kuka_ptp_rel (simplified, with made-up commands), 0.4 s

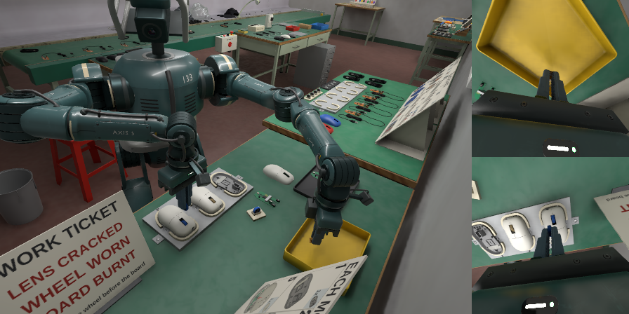R joints 107 25 -100 98 105 -86 47, 443 -66 104, -1 -1 -100, 41 -91 1, 6. L joints 96 14 -107 35 -74 86 -107, 644 206 57, 1 0 -100, 81 -59 0, 6. Torso joints 257. Base. Camera 931 -212 601, -71 41 -57, 46 89 7

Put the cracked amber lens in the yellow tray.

R: PTP_REL {A1 0.01, A2 0.03, A3 0.00, A4 0.05, A5 -0.01, A6 0.01, A7 0.02}
R: GRIP(6.0)
L: PTP_REL {A1 -2.30, A2 0.39, A3 -0.25, A4 1.16, A5 -0.74, A6 -2.61, A7 0.79}
L: GRIP(5.9)
